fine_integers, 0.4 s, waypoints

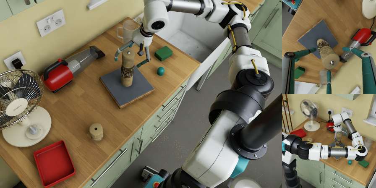R 515 -233 227, 35 3 -94, 93 7 35, 107, tips 0 -58 200, 53 30 200, -53 31 200. Camera 82 339 995, 28 -48 -83, -78 -61 9
51492,-23265,22717,19543,21033,3855,10725,0,-5754,19971,5276,3007,19989,-5346,3101,20005

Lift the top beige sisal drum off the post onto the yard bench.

51539,-23346,22012,19537,21029,3863,7734,0,-4461,19972,3943,2300,19988,-3775,2170,20002
